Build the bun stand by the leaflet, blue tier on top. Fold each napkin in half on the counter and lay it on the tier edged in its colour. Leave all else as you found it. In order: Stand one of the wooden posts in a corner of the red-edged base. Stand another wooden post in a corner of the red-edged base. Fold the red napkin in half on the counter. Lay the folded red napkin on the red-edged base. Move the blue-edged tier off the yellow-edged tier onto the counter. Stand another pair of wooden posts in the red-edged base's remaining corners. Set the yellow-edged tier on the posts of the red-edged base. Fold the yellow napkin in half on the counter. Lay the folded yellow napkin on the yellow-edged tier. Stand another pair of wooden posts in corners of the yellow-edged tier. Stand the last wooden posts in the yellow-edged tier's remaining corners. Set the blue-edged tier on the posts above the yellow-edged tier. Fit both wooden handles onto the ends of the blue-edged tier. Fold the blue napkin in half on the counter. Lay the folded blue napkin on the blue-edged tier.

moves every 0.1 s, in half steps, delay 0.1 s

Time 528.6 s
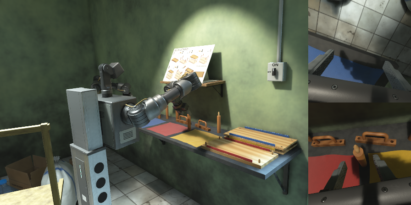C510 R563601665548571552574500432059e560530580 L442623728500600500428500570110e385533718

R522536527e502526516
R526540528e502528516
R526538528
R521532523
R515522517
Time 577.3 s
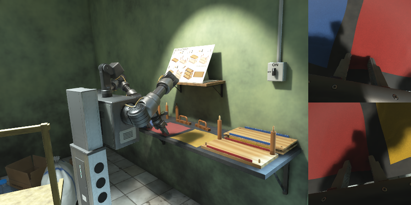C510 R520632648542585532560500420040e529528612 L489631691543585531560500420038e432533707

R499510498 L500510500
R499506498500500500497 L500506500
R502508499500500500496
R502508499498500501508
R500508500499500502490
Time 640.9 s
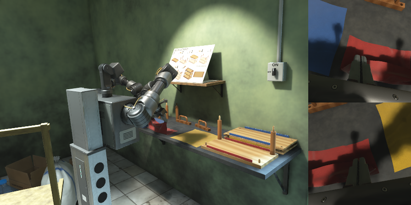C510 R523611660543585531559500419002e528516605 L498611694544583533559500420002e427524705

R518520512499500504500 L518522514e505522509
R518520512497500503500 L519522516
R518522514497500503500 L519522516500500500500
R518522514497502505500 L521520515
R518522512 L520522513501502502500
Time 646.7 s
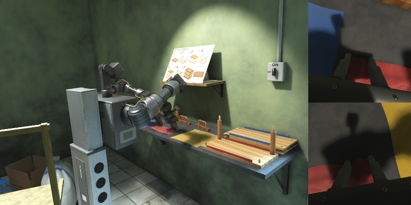C510 R540628667534591525558500419039e540531605 L511627709542586530558500419040e432540709

R485466490 L485468490495500505500
R477468486499500502500e489468491 L478470481496500507500
R472468481497500503504 L471470479494498508503
R467468478497500503500 L468470474494500508500
R467470478497500503500 L468468476494500508500
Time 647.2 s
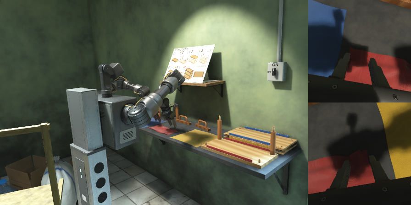C510 R534620663533591524558500419043e537524603 L505620704537589526558500419043e429533709

R467470480 L468470474494500510500
R469472479499500502500 L468472476494500510500
R474476482499500502500 L474476480496500507500
R480482487 L481482484497500505500
R490490494499500502500 L490492492
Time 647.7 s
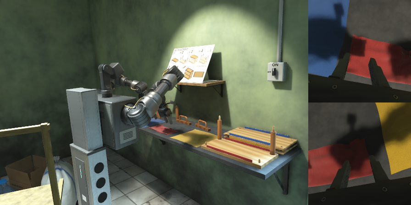C510 R527613659531592523558500419043e536518600 L498613699531592523558500419043e426527707

L497498497
hold
hold
hold
R498502499501508502500 L498502499498492501500
R497506497501516504500 L498506499494484502500
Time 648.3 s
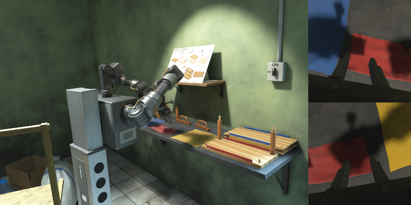C510 R526613658530593522558500419043e536518600 L498613698530593523559500419043e426527707

R495510495500526506500 L495510497492476500500
R495512495500532508500 L493512498492468500500e513500494
R495512495503536510500 L491512498490464503500
R494512493503536510497 L493512498490464503497
R496512493501536510500 L493512496490464501500
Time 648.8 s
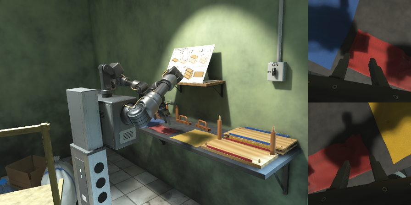C510 R525616657529594516535505407043e536521603 L496615698524595522577496436043e429528706

R494514493501536510496 L493512496490462501500
R492514494501536510500 L491512496490464503500
R492512494503536510500e502512506 L493514496490464503500
R495512495503536510500e503510503 L492512494490464503500
R494512493501536510500 L492512494490464501500
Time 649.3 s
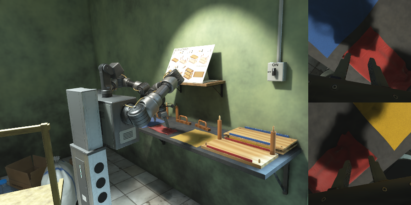C510 R524619656524597508504508400039e537525604 L494619697515597520593493465040e432530706

R492514494501536510500 L493512496490464501497e511498493
R493512496503536510497 L493514496490464503500e511490489
R492512494503536510500e504508501 L493512496490464503500e510494491
R494512493501536510500e500498500 L492512494490464503500
R493512496501536510500e502502499 L493512496490464501500
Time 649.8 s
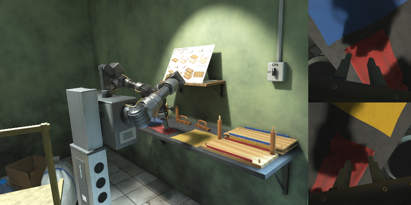C510 R522622654517599503468508406036e538528605 L492622696507599515600493500037e434530704

R493512496501536510500 L492512494490464501500
R493514496501536510500 L493512496490462503497
R495512495503536510497 L494512493490464503500
R492512494503536510500 L494512493490464501500
R492512494503536510500 L492512494490464501500
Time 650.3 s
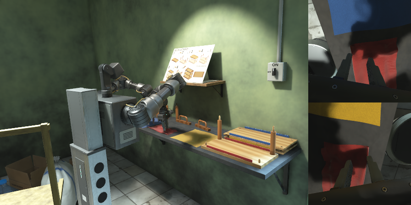C510 R520626653508600500439505421033e542532604 L491626694502600508595495532034e435535706

R491512496501536510500 L493512496490464503500
R493512496501536510500 L495514495490466503500
R495512497500530508500 L496512495492470502500
R495512497502522506500 L496512495494478500500
R496512499 L497512497
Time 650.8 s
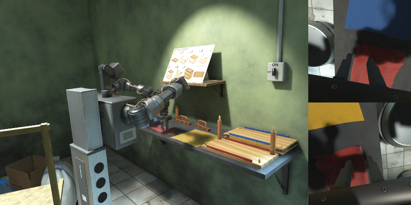C510 R518629652501600499421500439033e546537603 L490628693500600501583500556034e434539708

R499512498501504502500 L498514499498496501500
R500514500 L500512500
R502514499 L502512499
R500514500 L500512500
R500512500e499502502 L500514500
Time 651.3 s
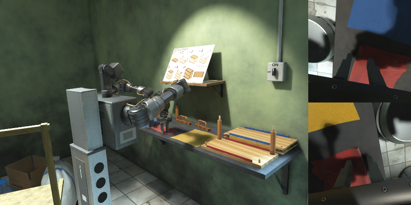C510 R518632652500600500419500442033e546540603 L489632693500600500581501559034e434542709

R498510501 L500512500
R500506500 L500508500
hold
R500506500
hold
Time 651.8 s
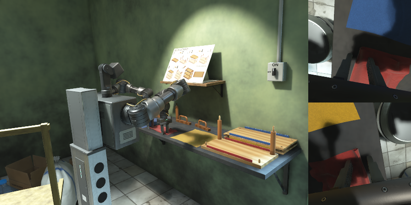C510 R518633652500600500418500442033e546540603 L489633693500600500581500559034e435543709

L500502500500500500500
hold
R500504500500500500494 L500502500500500500494
R502504501 L502502501
R505504503499498502489 L505502503500500500488
R505504503499498502500 L505502505
R505504503500500500495 L505502503498500501495
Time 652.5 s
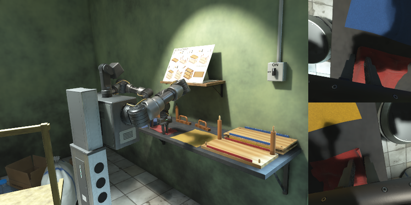C510 R519633653500600500419500442017e546540603 L490633693500600501581499559017e435543709

R505506505 L505502505
R507504504500500500492 L508502506500500500492
R512504507499500502492 L510502508500500500492
R515506508500500500495 L510502508500500500495
R510506506500500500495 L508504506500500500495
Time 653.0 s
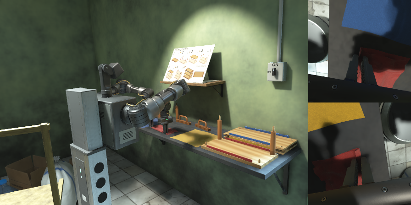C510 R520633654500600500419500442006e546540603 L491633694500600500581500559006e436543708

L507506504
hold
L507508502500502500500
hold
L505510503
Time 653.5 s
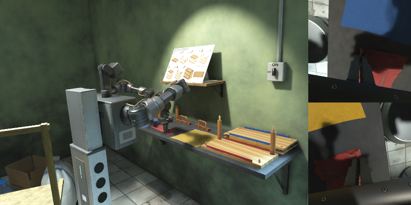C510 R520633654500600500419499442005e546540603 L492632694500600500581500558005e436543708

R507508502
L505508503
R507506502 L505506503
R507504502 L505504503
R505502503 L502502501
R502500501 L500500500500500500490
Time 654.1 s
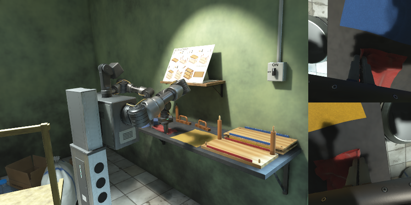C510 R521633654499600500419499442002e546540603 L492632695500600500581500558003e436542708

R500496500 L498498499e499492498
R499494498 L497496497e498490499
R498492499 L497494497
R500488500 L498488499
R501484502 L501484502
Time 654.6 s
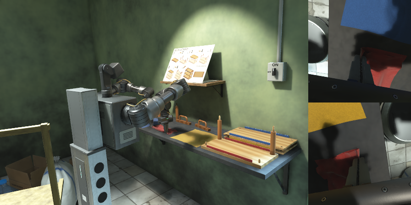C510 R520630654500600500419500442002e546539603 L492630694500600500581500558002e436541707

R503478503 L503478503
R505474503 L507474504e501470489
R507472504 L507470504e503466487
R507472504 L505470505e501468487
R507472504 L505472503e499476490
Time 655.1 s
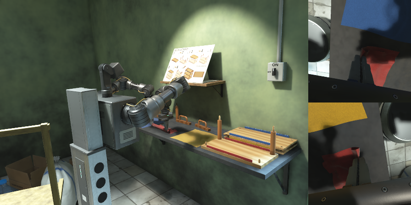C510 R522625655500600500419500442002e545535602 L493624695500600500581500558002e436534705

R505470505 L507472504
R505470505 L507472504
R505472505 L507472504
R505478505 L505476503
R505484503 L503484503
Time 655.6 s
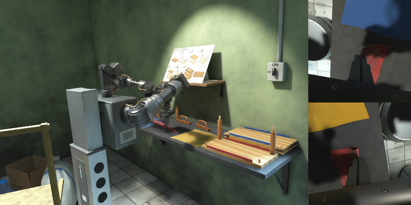C510 R523618656500600500419500442002e544530601 L495617696500600500581500558002e436530703

R502492501 L501492502
hold
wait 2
R500496500 L500496500
R500486500e498482501 L500486500e500486500
R500472500e498466501 L500472500e500470500
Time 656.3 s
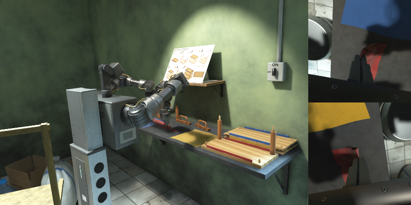C510 R524615656500600500419500442002e544529600 L495615697500600500581500558002e436528703

R499458498e500456500 L500458500e500456500
R499448498e499452498 L499448498e499450498
R500446500e499450498 L500446500e498450499
R500450500e498452499 L500450500e498454501
R500454500e500456500 L500454500e500456500
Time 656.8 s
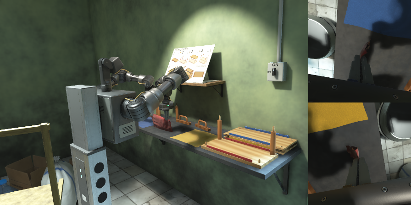C510 R524604656500600500419500442002e543516600 L495604697500600500581500558002e436516702

R500458500e500456500 L500456500e500456500
R500456500e500456500 L500456500e500456500
R500456500e500456500 L500458500e500458500
R500458500e500458500 L500460500e500458500
R500460500e500458500 L500460500e500458500
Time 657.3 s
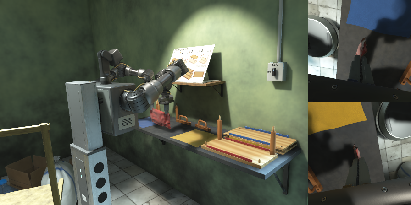C510 R524593656500600500419500442002e543505600 L495593697500600500581500558002e436505702

R500458500e500458500 L500458500e500458500
R499464498e502464501 L499464498e501464502
R499478498e503474503 L499478498e501474504
hold
hold
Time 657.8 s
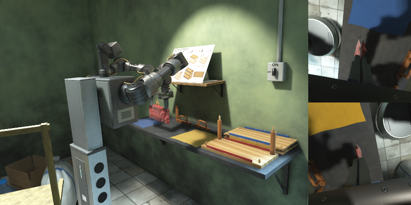C510 R524585656500600500419500442002e544498601 L495585697500600500581500558002e436498703

hold
hold
hold
hold
hold
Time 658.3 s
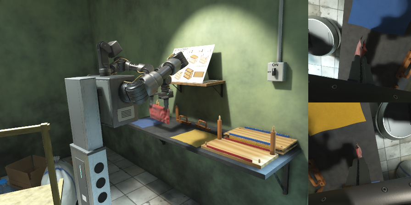C510 R524585656500600500419500442002e544498600 L495585697500600500581500558002e436498703

hold
hold
hold
hold
hold
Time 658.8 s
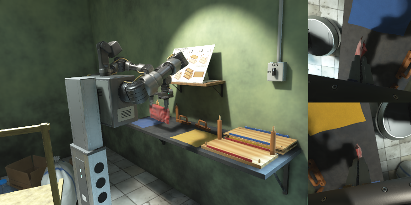C510 R524585656500600500419500442002e544498600 L495585697500600500581500558002e436498703

hold
hold
hold
hold
hold
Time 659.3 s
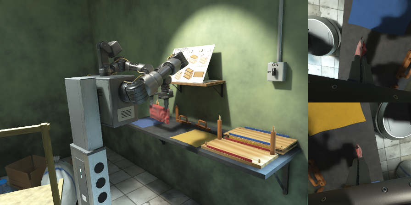C510 R524585656500600500419500442002e544498600 L495585697500600500581500558002e436498703

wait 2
R500500492500498500500 L497500488500496500500
R499502482500496500500 L493502475500494500500
R500502469500492500500 L489504460500492500500
R501504458500488500500 L485504446500490500500
R502504454500488500500 L484504440498488501500e500490494
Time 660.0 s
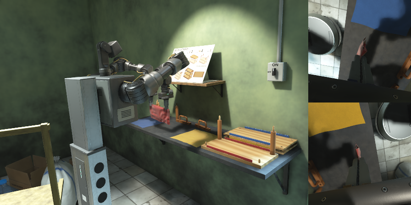C510 R524586651500600500422500438002e547497597 L493586689500600500578500563002e436498703

R500504454500488500500 L484504440498488501500e503480489
R500504456500488500500 L484504442500488500500e505484488
R500504456500488500500 L484506442500488500500e508494492
R500504463500490500500 L487506452498490501500
R501502473500492500500 L490502463498492501500
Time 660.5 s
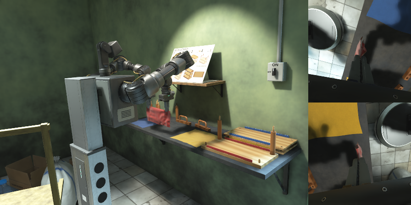C510 R524587641500600500428500431002e553497589 L489587676500600500572500570002e437495701

hold
R499500496 L498500494
hold
hold
hold
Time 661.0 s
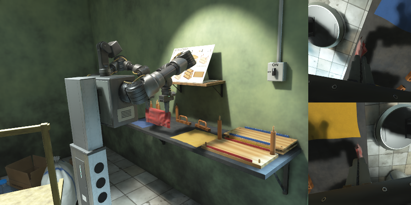C510 R524587638500600500430500429002e554497588 L488587673500600500570500572002e438496701

hold
hold
L498500501 B500500498
B500500493
B500500486
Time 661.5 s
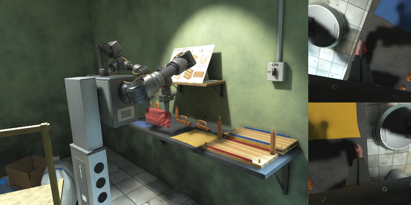C510 R524587638500600500430500429002e554497587 L488587673500600500570500571002e438496701

B500500479
R503500497 L503500497 B500500472
B500500466
B500500460
B500500454
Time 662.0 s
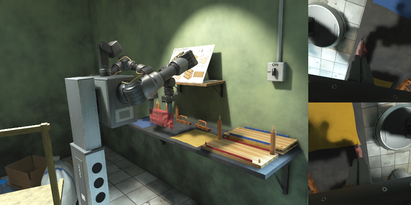C510 R530587628500600500423500436002e555497573 L498587666500600500577500564002e453496698

B500500448
B501500443
R499500498 B501500438
R499500498 L501500498 B500500432
B500500428
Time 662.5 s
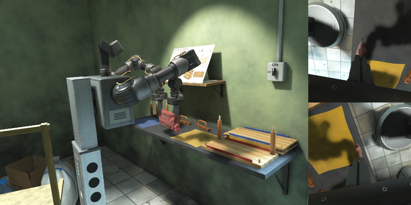C510 R540587601500600500410500456002e552497544 L518587646500600499589500545002e480496688

R499498496 B501500425
B501500422
B500500418
B500500417
B501500414
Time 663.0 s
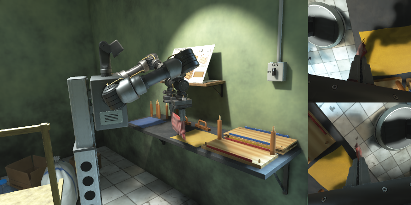C510 R544587570500600500402500480002e539497508 L535587618500600500598501520002e511496667

B501500415
B500500413
B500500412
B501500415
B501500416
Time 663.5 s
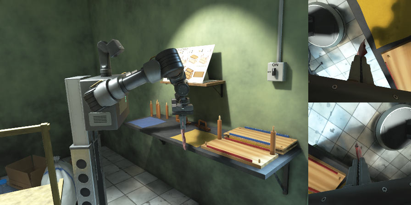C510 R538587531500600500401500512002e514497475 L544587581500600500599500488002e537496634

B500500416
B500500418
B501500422
B501500424
B500501428
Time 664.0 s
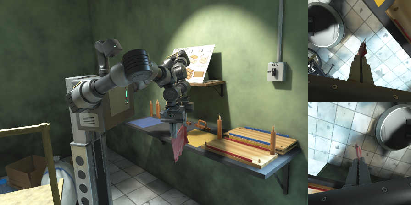C510 R521587499500600500409500541002e481497452 L541587544500600500591500459002e551496598

B500501433
B501501437
B501501441
B500501448
B500501453
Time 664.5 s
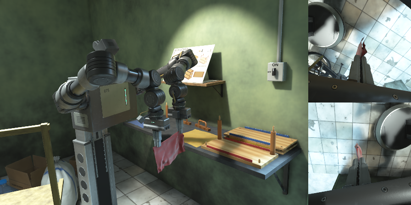C510 R500587477500600500422500563002e453497442 L531587515500600500578500437002e554496568

R501500502 L501498502 B501501460
L501498504 B501501466
R502500501 B500501473
B500501479
B500501486
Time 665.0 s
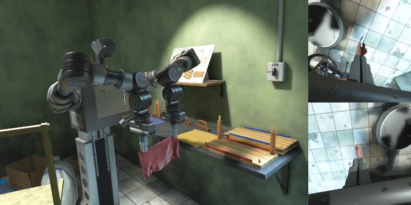C510 R488587468500600500430500572002e438497440 L524587503500600500570500429002e553496553

R501498502 L501500502 B500501492
B503501498
R502500501 B509501501
B516501499
B524500495
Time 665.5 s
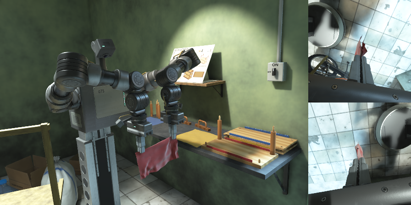C510 R489587467501600500430501572002e441497438 L525587502500600500570500429002e555496551

L503502497 B532500492
B541500492
B547500492
B553499491
B559499491
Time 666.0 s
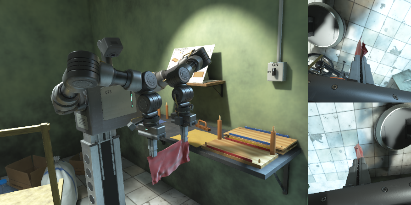C510 R504587453500600500430500572002e456497422 L540587488500600500570500429002e571496535

B563498492
B566498493
B569498495
B573498498
B573498498
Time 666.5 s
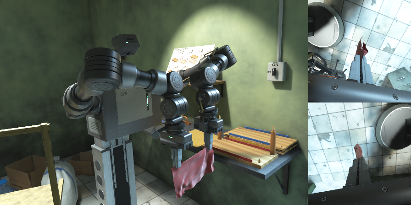C510 R527587427500600500431500573002e479497396 L563587461500600500569500428002e595496507

B572498499
B572499501
B569499502
B567499501
B562499501
